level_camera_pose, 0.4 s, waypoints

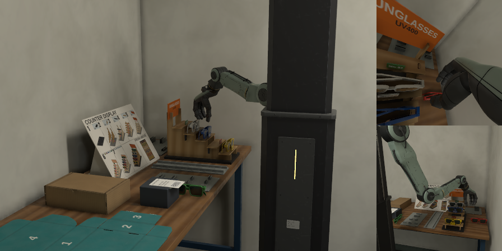R 73 482 2410, 7 100 5, -62 0 79, 45, tips 20 23 149, 27 87 150, 5 88 149, -16 88 145. Base. Camera 656, 0 21 98, 100 1 0
R518620853507600505438500579045t500500500i500500500m500500500r500500500 B500500500

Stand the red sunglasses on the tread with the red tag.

R523642868505599512409500540043t500503500
